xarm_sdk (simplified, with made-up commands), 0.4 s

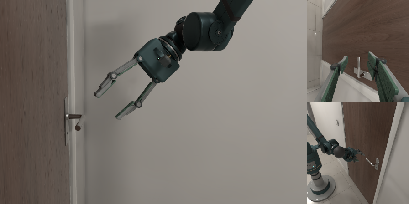R 662 454 1093, -22 72 -66, -2 67 74, 73. Camera -295 436 1300, 97 -10 -21, -9 -100 3
arm.set_servo_cartesian([662.2, 453.9, 1092.5, 131.7, -7.6, -170.0])
arm.set_gripper_position(381)

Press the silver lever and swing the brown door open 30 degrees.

arm.set_servo_cartesian([718.2, 473.3, 1066.3, 120.8, -7.5, -167.4])
